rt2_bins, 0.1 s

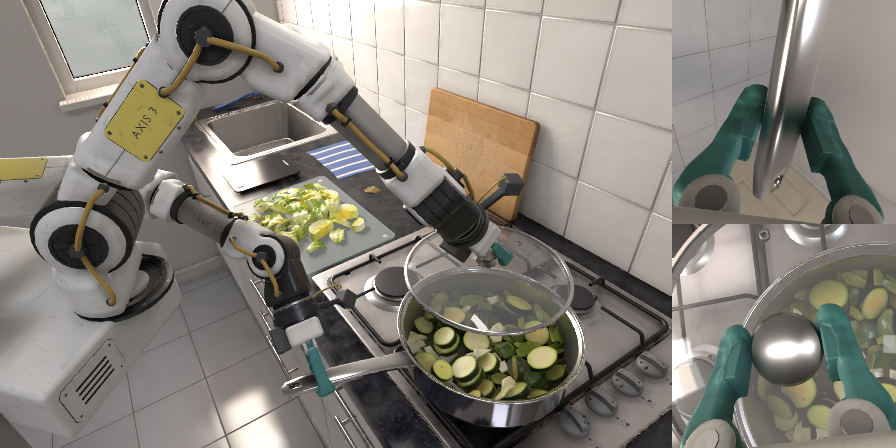R 309 -653 204, 50 -42 -76, -65 -76 -1, 39. L 76 -440 117, -53 -48 -70, -57 -41 71, 18. Camera -268 -615 647, 77 28 -57, 28 -96 -10

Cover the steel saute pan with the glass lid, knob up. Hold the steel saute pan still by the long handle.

0 127 128 128 128 128 128 255 128 128 128 128 128 128 254
